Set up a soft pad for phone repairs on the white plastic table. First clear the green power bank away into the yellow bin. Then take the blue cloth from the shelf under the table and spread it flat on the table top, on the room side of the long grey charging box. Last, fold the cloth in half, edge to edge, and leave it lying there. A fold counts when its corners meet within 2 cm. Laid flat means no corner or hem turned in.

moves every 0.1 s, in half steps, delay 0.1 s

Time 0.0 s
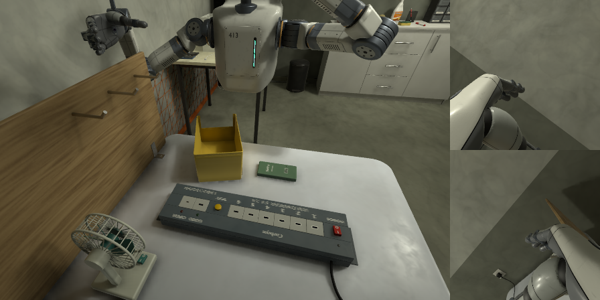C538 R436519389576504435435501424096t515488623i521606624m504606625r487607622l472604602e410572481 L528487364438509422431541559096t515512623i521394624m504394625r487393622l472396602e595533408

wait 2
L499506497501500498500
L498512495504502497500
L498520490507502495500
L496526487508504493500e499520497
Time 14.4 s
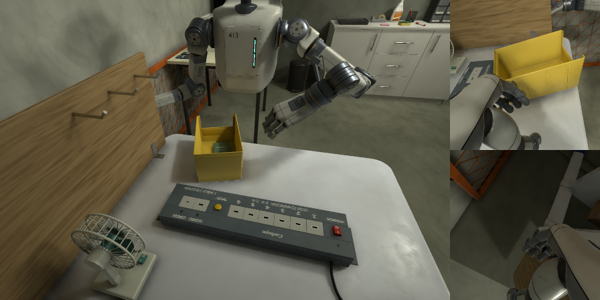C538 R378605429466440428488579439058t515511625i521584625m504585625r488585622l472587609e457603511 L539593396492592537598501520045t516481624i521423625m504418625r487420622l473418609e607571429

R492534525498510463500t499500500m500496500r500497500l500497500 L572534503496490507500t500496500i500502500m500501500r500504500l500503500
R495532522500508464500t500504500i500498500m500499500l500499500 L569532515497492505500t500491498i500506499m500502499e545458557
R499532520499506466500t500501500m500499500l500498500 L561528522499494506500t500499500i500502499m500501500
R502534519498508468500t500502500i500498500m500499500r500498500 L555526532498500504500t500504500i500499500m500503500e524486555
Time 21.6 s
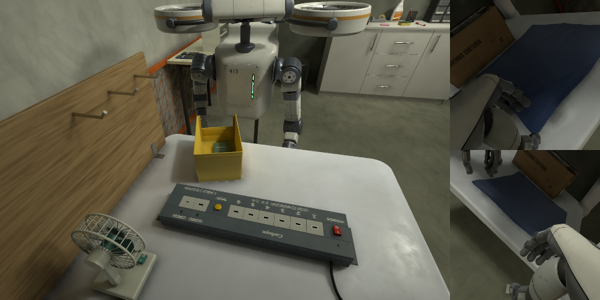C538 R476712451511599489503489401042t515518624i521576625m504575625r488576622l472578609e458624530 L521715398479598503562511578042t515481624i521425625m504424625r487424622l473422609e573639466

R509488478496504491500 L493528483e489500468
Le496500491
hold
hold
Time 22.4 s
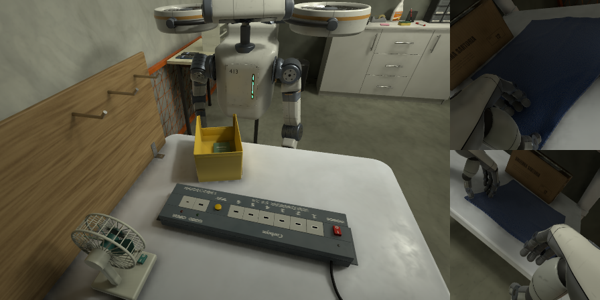C538 R478710446517598486498486401042t515518624i521576625m504575625r488576622l472578609e457626528 L518721393479598503562511578042t515481624i521425625m504424625r487424622l473422609e570639457

L500506500t500495500i500504500m500504500r500505500l500504500
hold
Li500504500m500504500r500505500l500504500
Lt500496500i500504500m499504500r500505500l500504500
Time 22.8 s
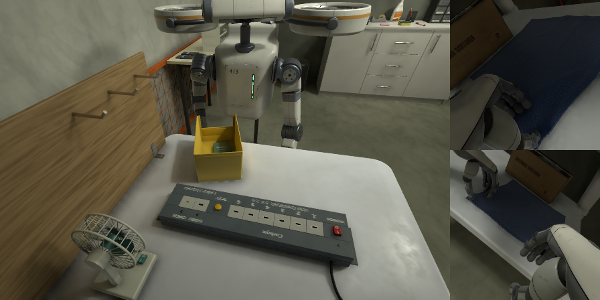C538 R478710446517598486498486401042t515518624i521576625m504575625r488576622l472578609e457626528 L518722393479598503562511578034t515477624i521429625m505428625r487429622l473425609e570639457

Li500504500m499504500r500505500l500504500
Lt500497500i500504500m500504500r500505500l500504500
Lt500496500i500504500m500504500r500505500l500505500
Li500504500m500504500r500505500l500505500
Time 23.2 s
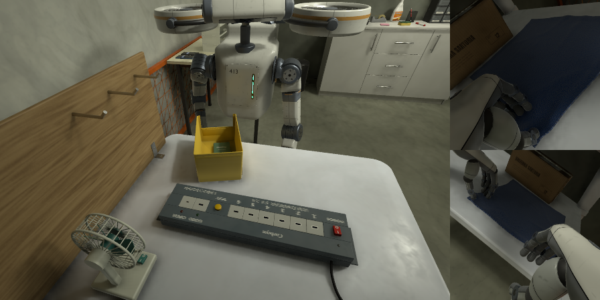C538 R478710446517598486498486401042t515518624i521576625m504575625r488576622l472578609e457626528 L518722393479598503562511578025t515473624i521434625m504433625r487435622l473431609e570639457

Lt500496500i500504500m500504500r500505500l500505500
Lt499496500i500504500m500504500r500505500l500505500
Lt499496500i500504500m500504500r500505500l500505500
Lt500496500i500505500m500504500r500505500l500505500
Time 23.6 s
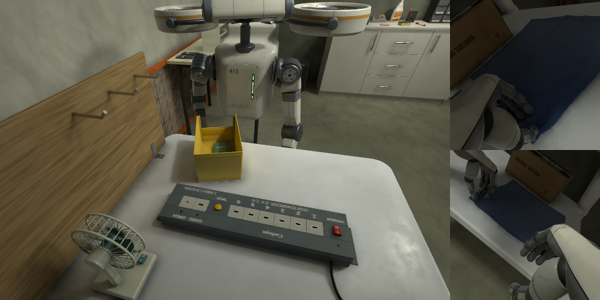C538 R478710446517598486498486401042t515518624i521576625m504575625r488576622l472578609e457626528 L518722393479598503562511578015t515469624i521439625m504438625r487442622l473437609e570639457

L500504500t500496500i500505500m500504500r500506500l500506500
L500506500t500496500i500505500m500504500r500506500l500506500
L500506500t500496500i500505500m500504500r500506500l500506500
L499506502t500495500i500505500m500504500r500506500l500506500
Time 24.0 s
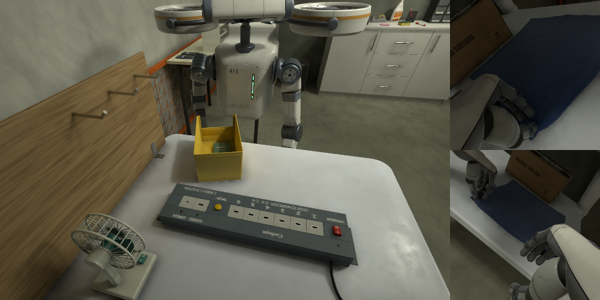C538 R478710446517598486498486401042t515518624i521576625m504575625r488576622l472578609e457626528 L518722393479598503562511578005t515464624i521445625m504443625r487449622l473444610e569639456

L499506502t500495500i500505500m500504500l500506500
L501506503t500495500i500506499m500504500l500505500
Lt500494500i500506499m500504501
Lt500496499m500505500
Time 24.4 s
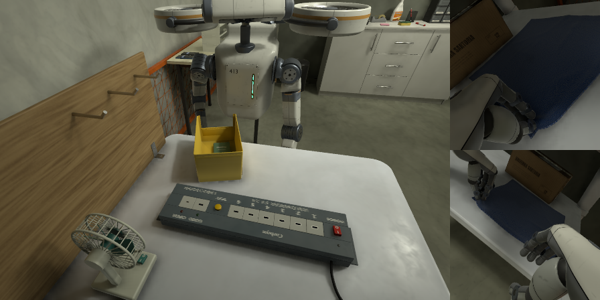C538 R478710446517598486498486401042t515518624i521576625m504575625r488576622l472578609e457626528 L517722393479598502562511578000t515462625i522448626m504446625r487452622l472450610e569639456

Lt500498499m500506500
L503506504t500488496i499505498m500503498
Lt502475490i498510495m501506496
Lt504463482i498516492m501509494
